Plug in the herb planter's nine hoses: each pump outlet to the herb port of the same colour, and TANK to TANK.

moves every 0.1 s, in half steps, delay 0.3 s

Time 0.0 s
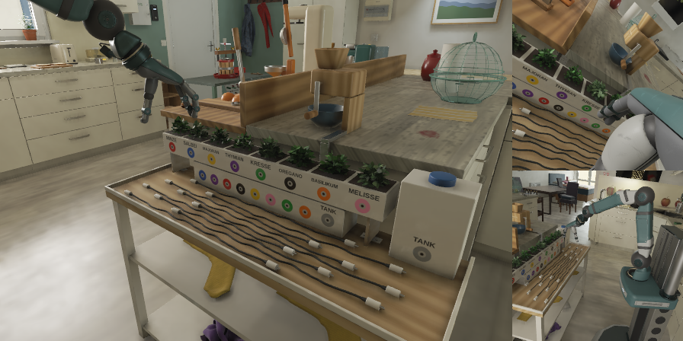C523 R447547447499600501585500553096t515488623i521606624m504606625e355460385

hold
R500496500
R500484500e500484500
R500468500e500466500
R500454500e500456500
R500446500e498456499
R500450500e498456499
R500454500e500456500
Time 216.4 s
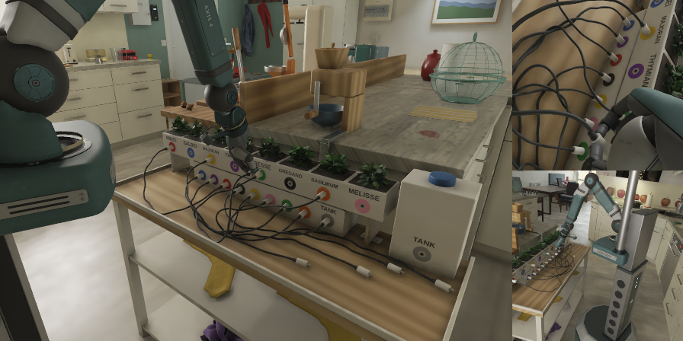C523 R494589457557580479469545584001t517535605i519558608m507545563e452454417

R443538584486464501500
R454560565488470501500
R469558543490478500500
R484532520
R493508506
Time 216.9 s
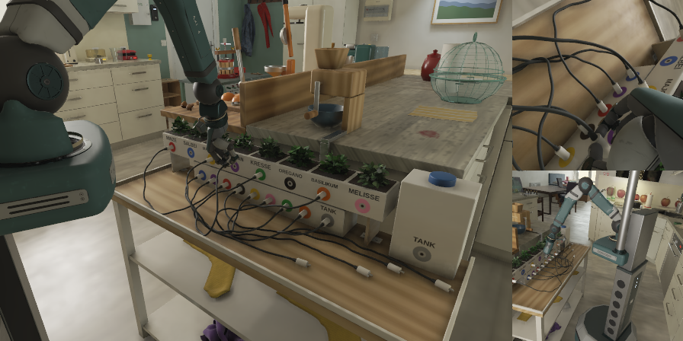C523 R480594480561579489443553563001t517535605i519558608m507545563e446461429

Rt504523486i506476480m500500499
Rt504519489i505478483m500501498
Rt503516492i504481486m500501497
Rt502512495i503485490
Rt501511495i503486490m499500500
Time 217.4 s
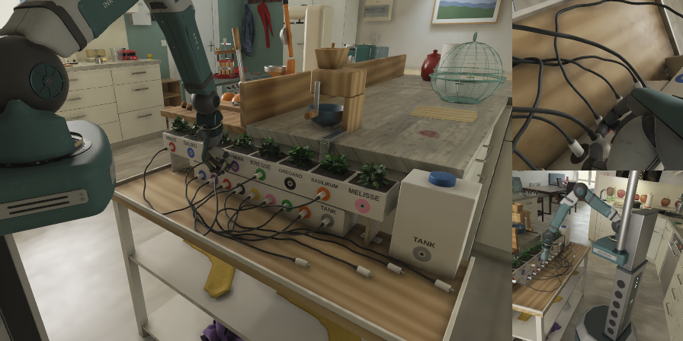C523 R476601486562578491437556554001t517535605i519558608m507545563e445468435

hold
hold
Rt502511495m500499502
R503500503499502502500
R509500512495508503500
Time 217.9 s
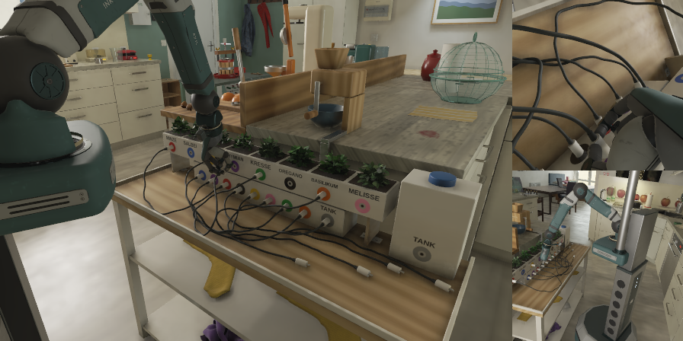C523 R476601486562578491437556554002t517534606i519558608m506546561e445468435

R510498514495510505500
R506498509
hold
hold
hold
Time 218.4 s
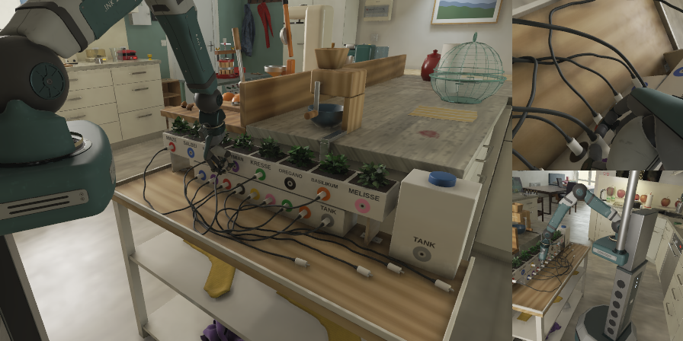C523 R477601487559579487438556556002t517534606i519558608m506545563e446470436

hold
R500500500498500500500
R500502502496500501500
R503502505
R507500511
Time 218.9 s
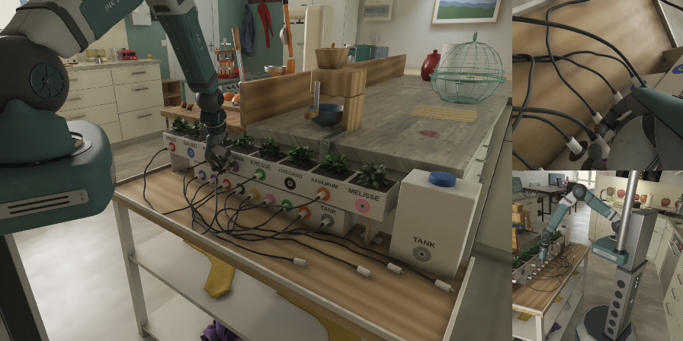C523 R478601488559580486438555556002t517534606i519558608m506545563e446470436

R512498514
R512498514
R509498510t502513494i503484488
Rt502516492i503482486
Rt502519490i504480484
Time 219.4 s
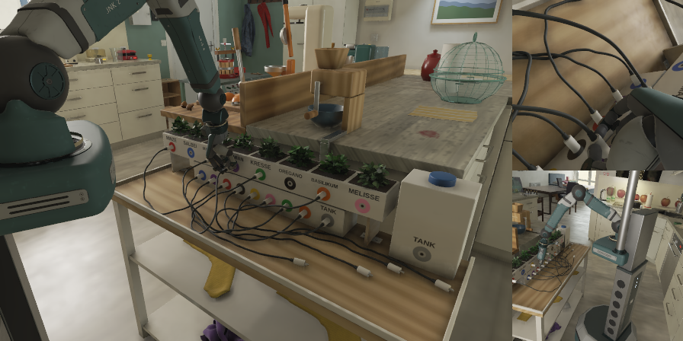C523 R479602489558580485438556555002t518534606i519558608m506545563e447472437

Rt503522488i505478481
R506498507500498500500t503525485i506475478
R509498510496492499500t504527483i507474476
R514496513494484500500
R517494516494484500500i507474476
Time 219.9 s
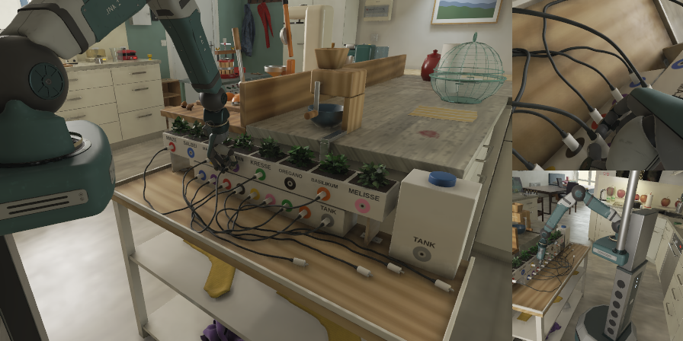C523 R479602490558580485438556555001t518534605i519557608m506545563e447472437

R519494520496488499500t503525485i507474477
R519492520t502526482i506474479
R519492518502498500500
hold
R515494517502500500500
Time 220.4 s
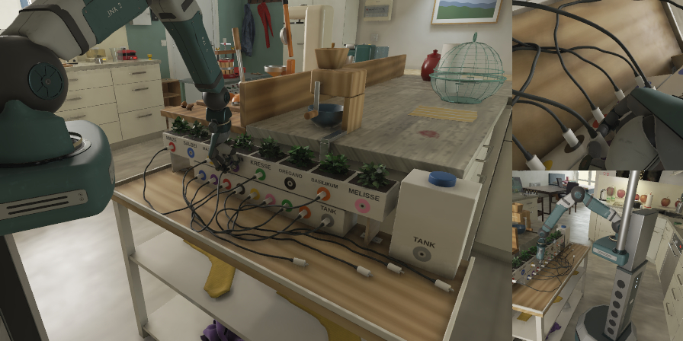C523 R481602491560579486432559544001t520536605i519558607m506545563e448474438

hold
hold
R506498507t499513492i503484491
R500500498t500499500i500499500
R500500498t500498500i500501500
R498498499t501496501i501503500
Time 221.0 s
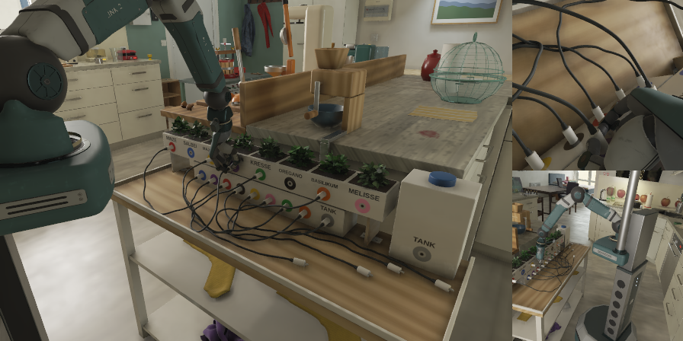C523 R482601491560579487432559542000t523538604i519560608m506545563e448474438

R482480492500498500500t499492501i500506499m500499503
R467460482502496500500t497491502i499506499m500499507
R478446454508508498500t496494501m500498507
R505448422512526499500t497498501i499501500m500499507
R539466402516540498500i500499500m500500505
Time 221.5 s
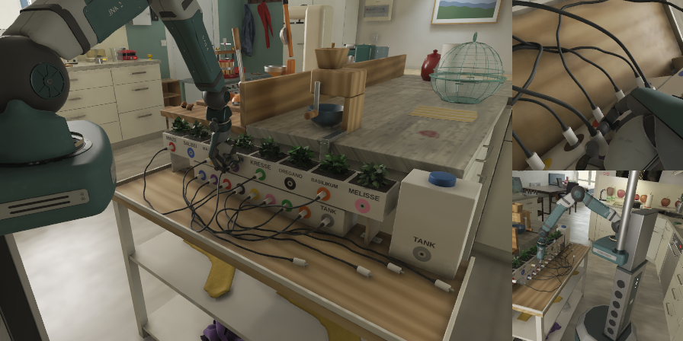C523 R479599490561579488432559543008t522531605i518565608m506544564e445469436

R561484396518548498500t499500500
R571494396518552498500t499500500m500501502
R574498393518554498500
R576500392518554498500
R578500392517554496500
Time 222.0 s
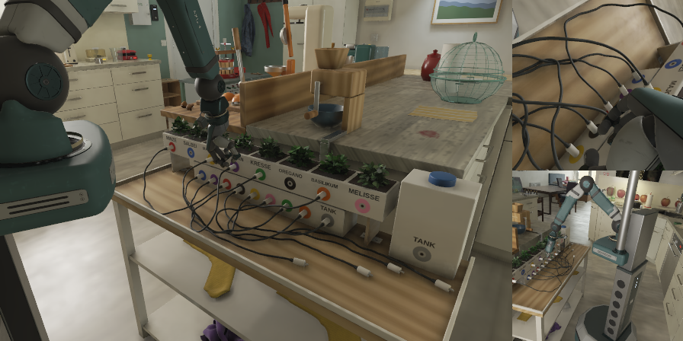C523 R483590471559579483446554565013t518527606i517567607m506543573e447457424

R578500392519554495500
R578500390519554493500
R578504390519554493500
R576512392519554493500
R570528400519552493500
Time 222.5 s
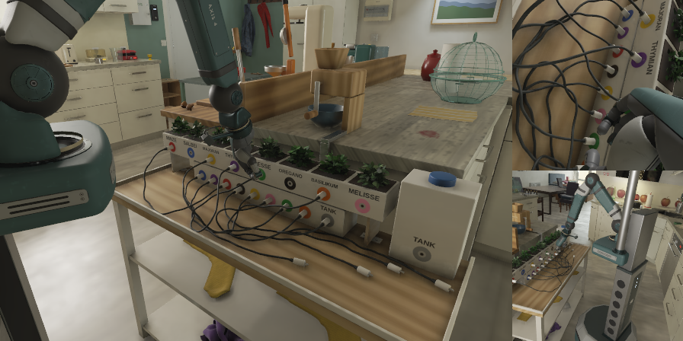C523 R501590443549582470487541590013t517527606i518567607m506544574e458452410

R562548410520548491500
R550570428518540489500
R537584443516532490500
R528592456515528492500
R522590464515524492500
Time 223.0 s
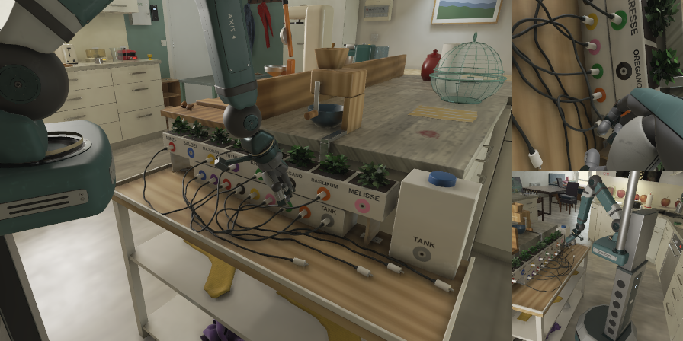C523 R518595418538585464533524591013t517527606i518567607m506544574e472457399

R513558476509514494500
R504522491
hold
hold
R495520503498492490500
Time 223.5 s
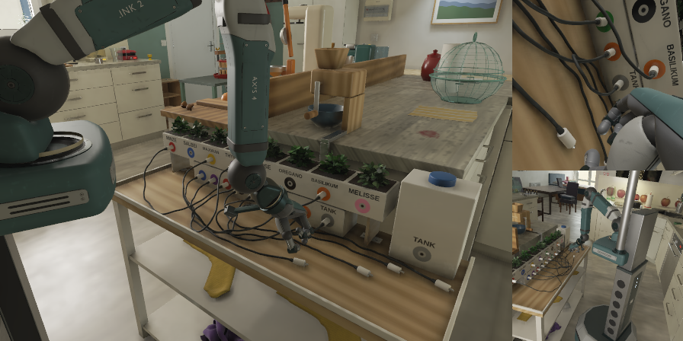C523 R525616407535587466555509583013t517527606i518567607m506544574e488477397

R489536507496486483500
R487542507496486484500
R493538504498492490500
R496532501
R498526500
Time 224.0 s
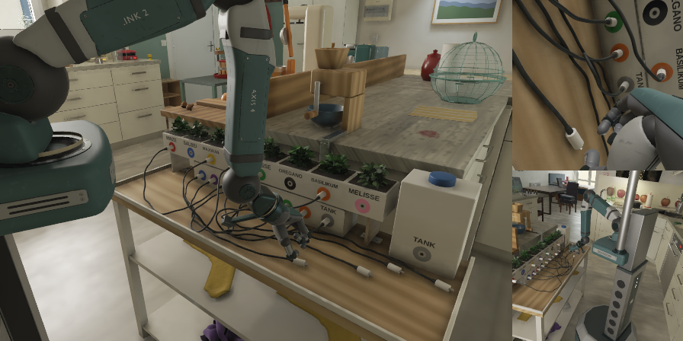C523 R524620407543584467552507585013t517527606i518567607m506544574e490483399

R498516500
hold
hold
Rt500505500i500495500
R500500500
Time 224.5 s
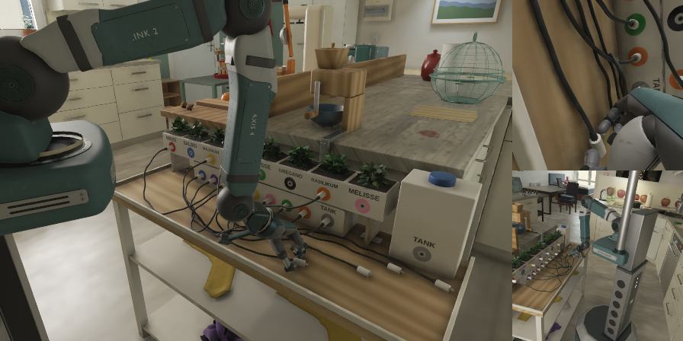C523 R523627408547582468549506587013t517527606i518567607m506544574e493492401

hold
Ri500495500
hold
Rt500501500i500495500
Ri500500501
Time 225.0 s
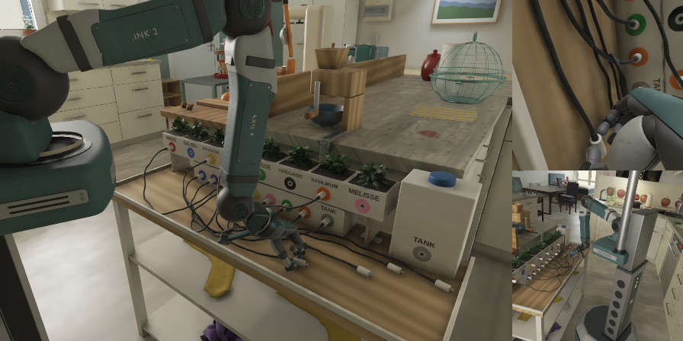C523 R523627408547582468549506587006t517532606i518563607m506544574e493492401

Rt501508496i502492495m500500499
R500500500t502517490i503483489m500500497
Rt504524484i506477482
Rt503521487i504479485m500500497
Rt503520488m500500497
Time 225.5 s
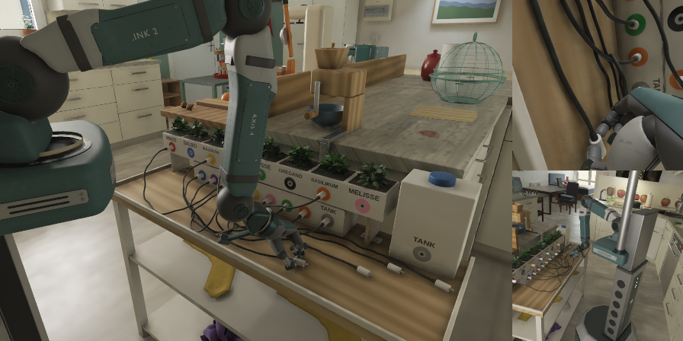C523 R523627408547582468549506587003t518534606i519559608m506544573e493492401

Rt502515492i503483489m500500497
Rt502511495i503487492m500500497
Rt501509496i502488493m500500497
Rt501510495m500500497
hold
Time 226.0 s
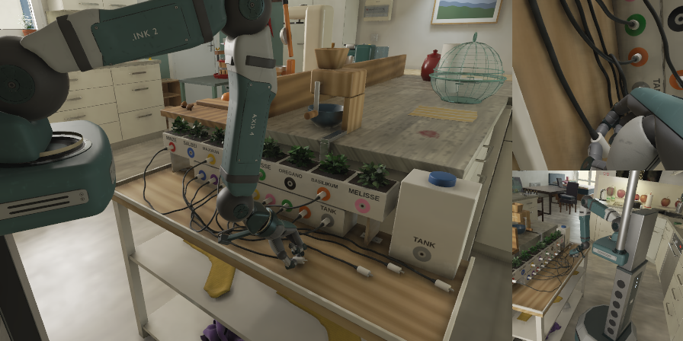C523 R523627408547582468549506587001t518535605i518558607m506544568e493492401

Rm500500497
R502496500
R500474500
R497450503498498500500m500501499
R491422513497494503500
R481402523495490505500
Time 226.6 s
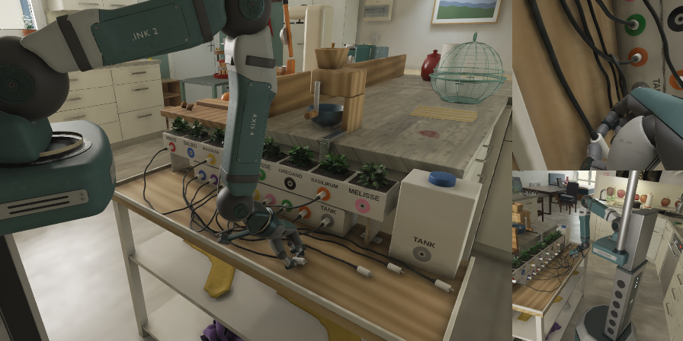C523 R523627408547582468549506587001t518535605i518558607m506544564e493492401

R473392533494486508500t501512494i503487491
R466394544494484508500t501515492i503484489
R453410559492478508500t502518490i504482487
R440430573492472508500t502520488i505479485
R431454585490466509500t503523485i505477482
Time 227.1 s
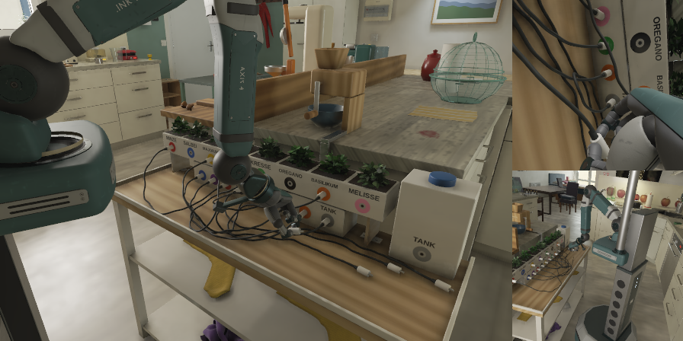C523 R519603414547583469541511591002t518535605i518558607m506545563e478464400

R424474593490464509500t504525483i506476479
R420490599492464508500i506476480
R418498601492464508500t503524484
R416502601491462506500
R416502601491462506500
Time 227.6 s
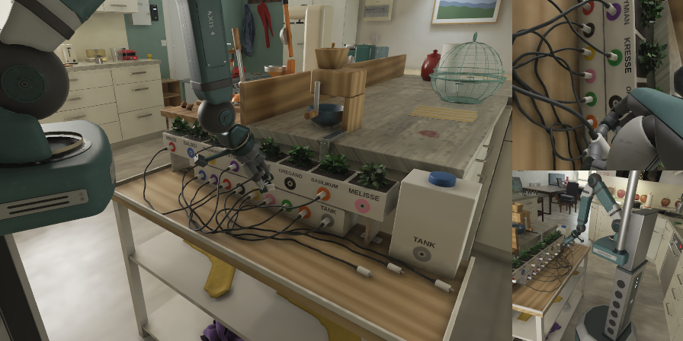C523 R502589434549584475513521597001t518535604i518558607m506545563e459451407

R416502601491464506500
R416502601491466504500
R416502601491466504500
R414502602491466504500
R414502602491468504500
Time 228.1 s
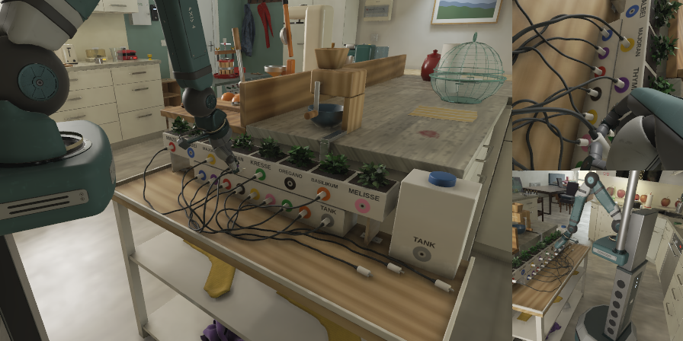C523 R482589459551584484481529594001t518536605i518558607m506545563e447452418

R414502600490470502500
R416500599490472502500
R415500598490472502500
R417502595490474500500
R418506593490476500500
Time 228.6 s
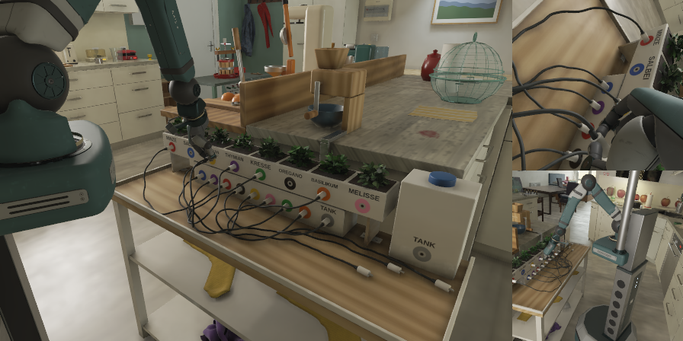C523 R462590485552585491454537581001t518536605i518558607m506545563e436457429

R423514589490478500500
R430526583490480500500
R445550569492484500500
R460564553492488500500
R476546529
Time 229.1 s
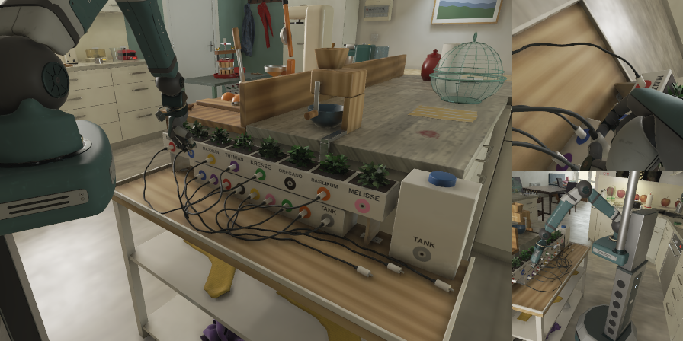C523 R444591508553584494439543566001t518536605i518558607m506545563e428465438

hold
R498500499t503522486i506476480
Rt502519489i505479484m500501499
Rt501515492i504482487m500501498
R503500503494498500500t501511494i504485489
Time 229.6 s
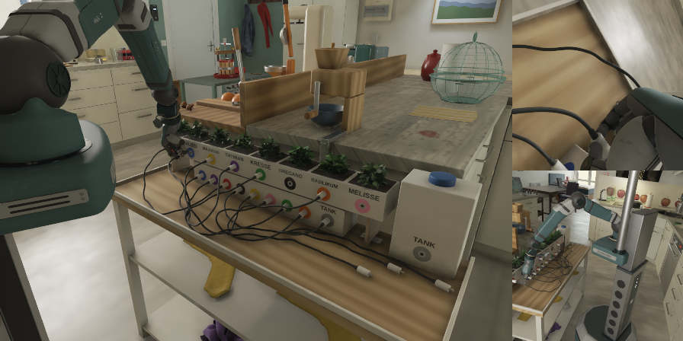C523 R436601519554584494433547557001t518536605i518558607m506545563e424479447

R506500507484496500500t500508497i502488492
R508504508478496501500
R508504508478496501500m500500501
R505500505484498500500t501512494i503486490
Rt502515492i504483488m500499502
